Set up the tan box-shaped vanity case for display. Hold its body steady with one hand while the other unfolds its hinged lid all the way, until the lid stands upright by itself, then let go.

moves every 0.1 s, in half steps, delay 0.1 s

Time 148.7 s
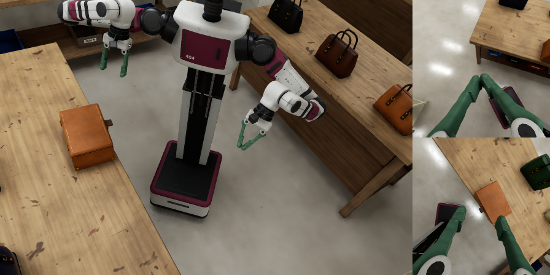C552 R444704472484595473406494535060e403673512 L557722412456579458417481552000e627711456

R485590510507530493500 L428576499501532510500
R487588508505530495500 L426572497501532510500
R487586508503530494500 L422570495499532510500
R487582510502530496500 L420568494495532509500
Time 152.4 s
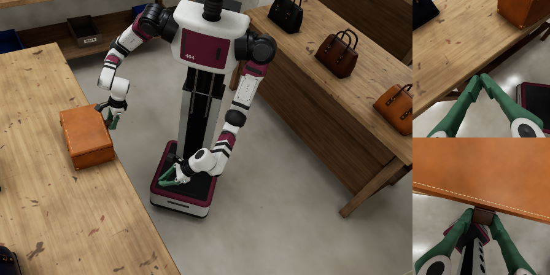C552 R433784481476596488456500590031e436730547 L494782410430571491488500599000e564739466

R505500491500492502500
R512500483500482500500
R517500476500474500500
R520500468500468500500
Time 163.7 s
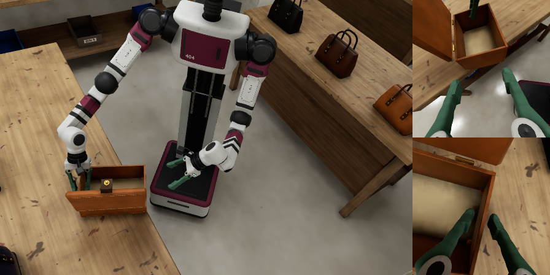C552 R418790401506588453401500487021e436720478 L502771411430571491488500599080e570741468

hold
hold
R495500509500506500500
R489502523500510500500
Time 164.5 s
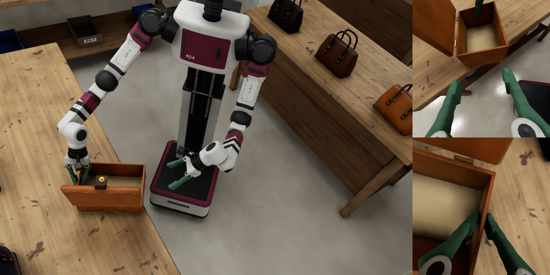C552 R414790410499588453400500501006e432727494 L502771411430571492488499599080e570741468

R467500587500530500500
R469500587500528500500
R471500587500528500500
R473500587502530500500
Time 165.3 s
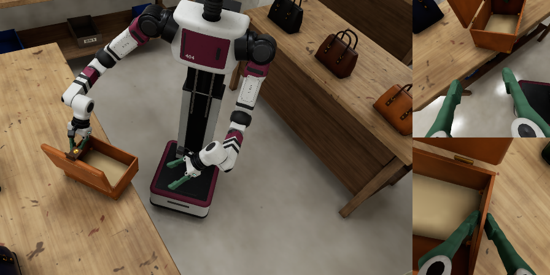C552 R401790449478588458412500547006e425726531 L502771411430571492488499599080e570741468

R481500588502532500500
R483500587500532498500
R486500585502532498500
R488500583502532500500
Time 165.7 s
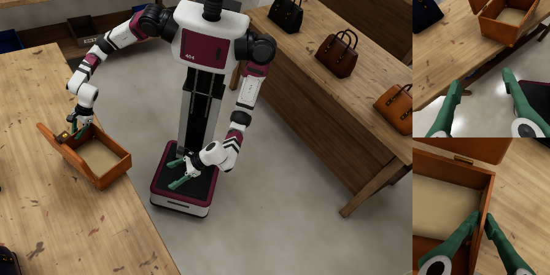C552 R397790468468588464426501567006e423719545 L502771411430571492488499599080e570741468

R488500583502532500500
R490500581502532500500
R491500571502528498500
R493500560502524498500
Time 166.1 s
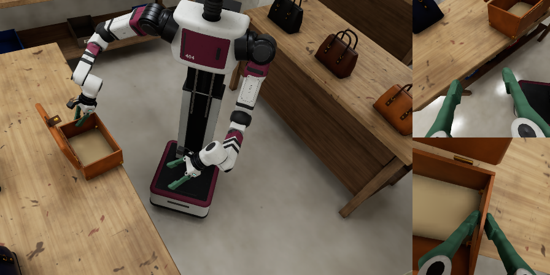C552 R395790486460588473445500583006e422712554 L502771411430571492488500599080e570741468

R496500546500520498500
R498500530500514500500
R500500516502508500500
R499500510
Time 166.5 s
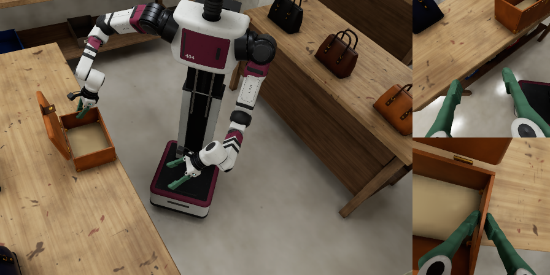C552 R394790495458588479456500590006e422709557 L502771411430571492488500599080e570741468

hold
hold
hold
R500500502500502498513
hold
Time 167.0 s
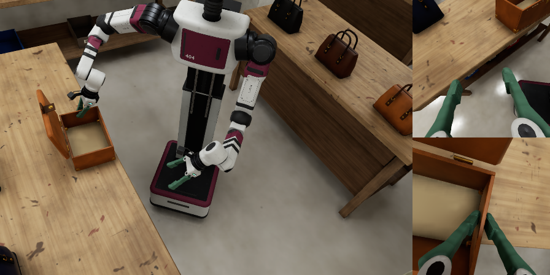C552 R394790496458588479457500590006e422709558 L502771411430571492488500599080e570741468

hold
R500500500500500500500
hold
hold
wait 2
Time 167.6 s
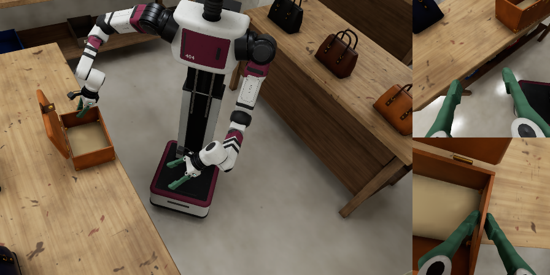C552 R394790496458588480457500590014e422709558 L502771411430571492488500599080e570741468

hold
L500500500
R504492502500500500540
R511480505500500500540
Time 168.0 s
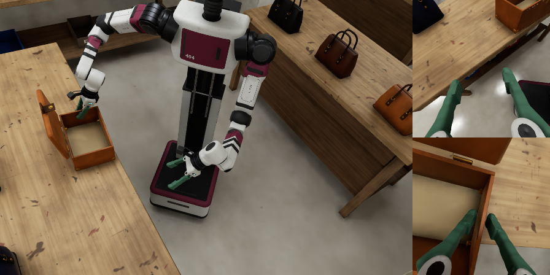C552 R394789496458588480457500590024e422708558 L502771411430571492488500599080e570741468

R519460510500500500540
R529438514500500500539
R534426516
R538424519
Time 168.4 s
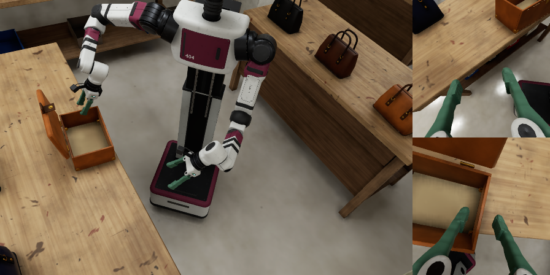C552 R400777499458588479457500590058e416693559 L502771411430571492488500599080e570741468

R536430516
R531440514
R523454511
R513470506
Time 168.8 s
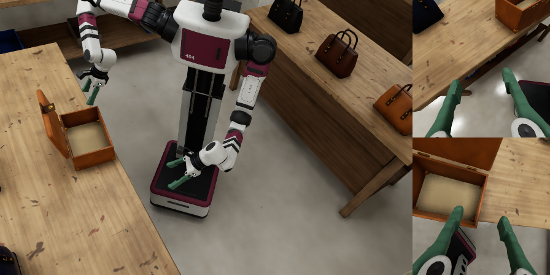C552 R407764502458588479457500590070e409672550 L502771411430571491488500599080e570741468

R508484503
hold
R500498502
hold
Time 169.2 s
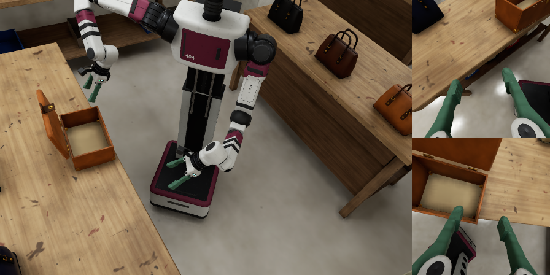C552 R408761503458588480457500590070e408668548 L502771411430571491488500599080e570741468

hold
hold
hold
hold
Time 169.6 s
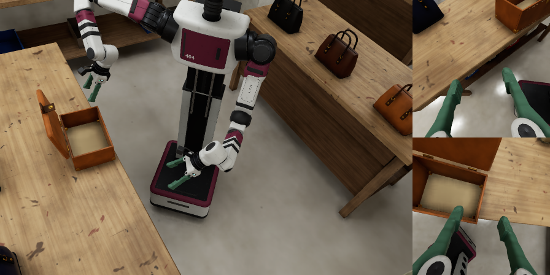C552 R408761503458588480457500590070e408668547 L502771411430571492488500599080e570741468

hold
hold
hold
hold
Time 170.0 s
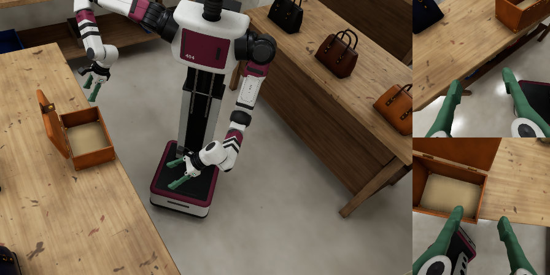C552 R408761503458588480457500590070e408668547 L502771411430571492488500599080e570741468

done
